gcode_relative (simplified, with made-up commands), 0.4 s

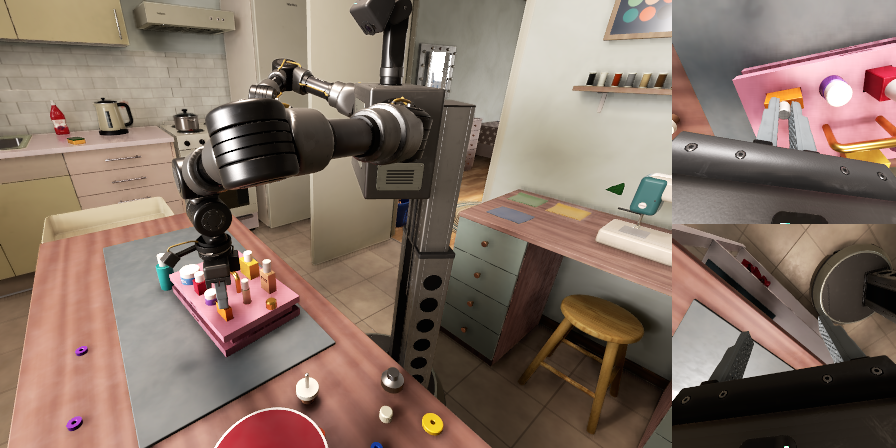R 448 -240 1043, 0 0 -100, -100 0 0, 80. L 464 366 950, 0 1 -100, 29 -96 -1, 13. Base. Camera 249 952 1413, -5 -90 -43, -100 5 2

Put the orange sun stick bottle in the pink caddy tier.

T2 G91 G1 X-0.2 Y-0.4 Z3.7 A0.0 B0.0 C0.2 S23.0
